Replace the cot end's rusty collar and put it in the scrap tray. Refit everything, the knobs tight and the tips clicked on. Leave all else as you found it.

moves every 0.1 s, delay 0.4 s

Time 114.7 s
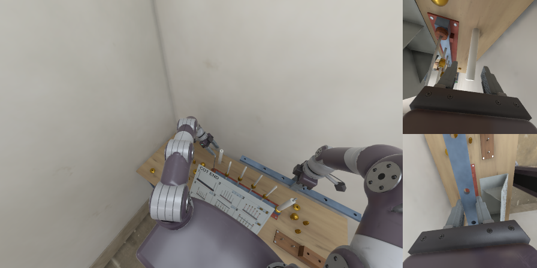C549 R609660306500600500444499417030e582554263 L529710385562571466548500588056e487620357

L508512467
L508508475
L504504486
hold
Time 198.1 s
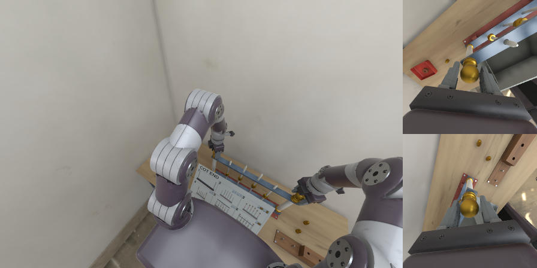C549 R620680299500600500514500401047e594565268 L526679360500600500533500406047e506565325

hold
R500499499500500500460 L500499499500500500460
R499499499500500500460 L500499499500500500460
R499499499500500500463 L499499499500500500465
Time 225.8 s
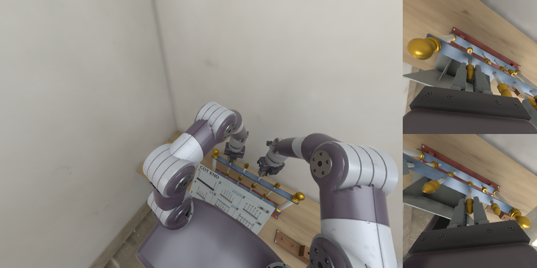C549 R582670324500600500600500506020e571562277 L547677347500600500596500472019e514568313

L500501499
hold
hold
R500502498500500500514 L500501499500500500513
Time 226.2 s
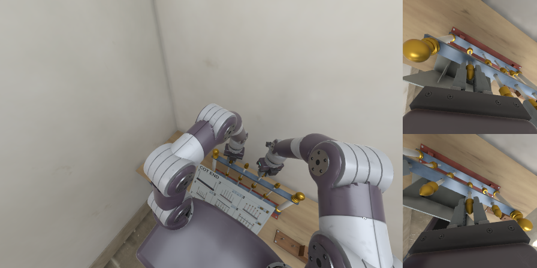C549 R582672324500600500600500506020e571563278 L547680347500600500596500472019e515570314

hold
hold
hold
R499492498 L499492498
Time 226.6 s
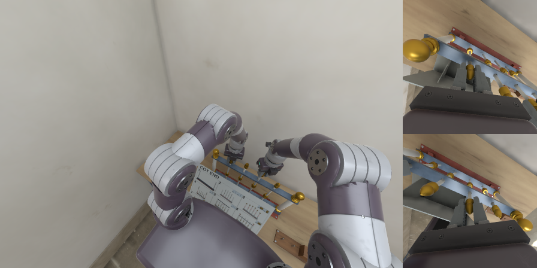C549 R583672325501600500600499506020e572563279 L547680347500600500596500472022e515570314

R499481499 L499481499
R501473499 L501474499
R503472500 L503473498
R504479500 L503479498
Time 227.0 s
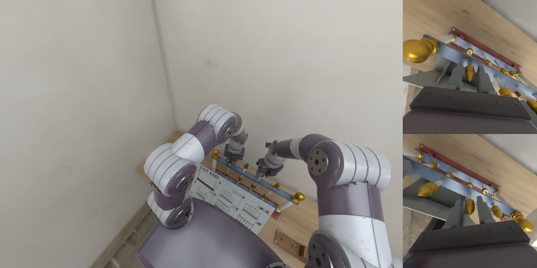C549 R582673324500600500600500506034e571563278 L547680347500600500596500472032e515570314

R502489500 L502489499
R501497500
hold
R499500499500500500467 L499500499500500500467
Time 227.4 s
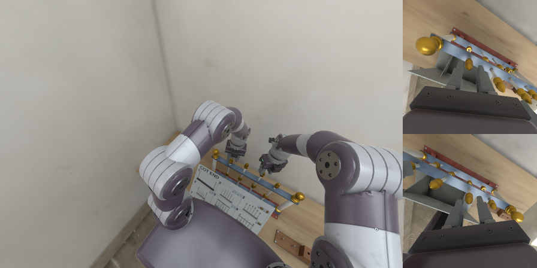C549 R583662324501600501600499506034e571559275 L548670347500600500596500472032e513565311

hold
hold
R500499499
R500501499 L500501499
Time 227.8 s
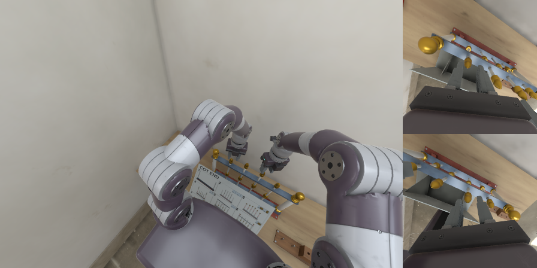C549 R584661325500600500600500506033e571558274 L548669347500600500596500472032e512564310

R500505500 L500505499
R500508499 L500508499
R500508499 L500508499
R499510498 L499511499
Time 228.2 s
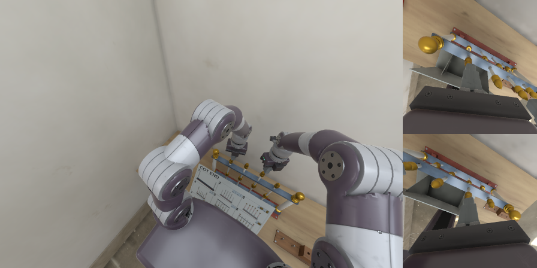C549 R584661325500600500600500506000e571558274 L548669347500600500596500472000e512564310

R500513499 L499514499
R501515499 L499515500
R501515499
hold
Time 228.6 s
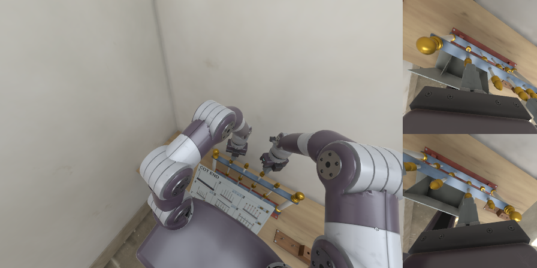C549 R584663326501600501600499506000e572559276 L549670347501600501596500472000e513565312

hold
R501505500 L499503500
R501494499498500500540 L498490500498500501540
R502479496499500500540 L495470500499500500540
R501464491500500500540 L490453498500500500540
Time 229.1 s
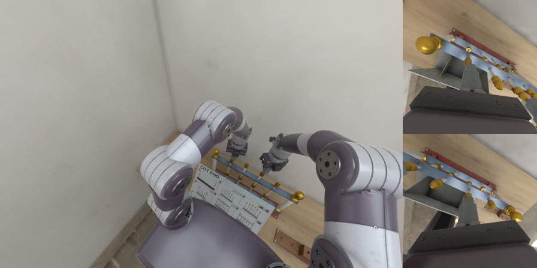C549 R584663327501600502600499506000e572559277 L549670348501600502596500472000e514565313

R502461482500500500519 L483449495500500500522
R504465478e499490487 L480452495e480473486
R505474481e500494489 L482462498e485476490
R505482486 L487473501
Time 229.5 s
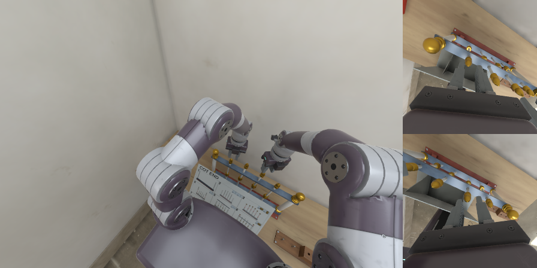C549 R584657323500600500600500506040e570557271 L547663346500600500596500472039e510562308

R503490491 L493486501
R501496496
hold
L500499499
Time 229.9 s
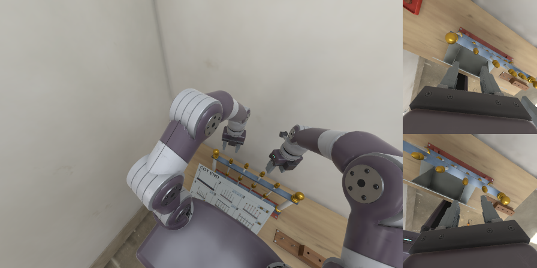C549 R586645318500600500600500506050e570551263 L540646347501600500596499472049e502552303

hold
hold
R500500498
L500500498
hold
